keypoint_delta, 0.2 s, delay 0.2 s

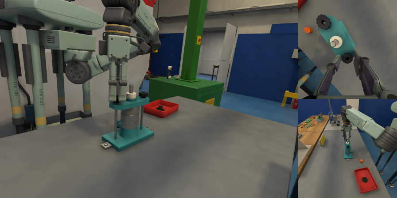R -82 112 450, 0 100 0, 26 0 -96, 37. Base. Camera 273, 2 27 96, 100 -7 0

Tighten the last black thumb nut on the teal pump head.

R500500500508500465490500535 B500500500
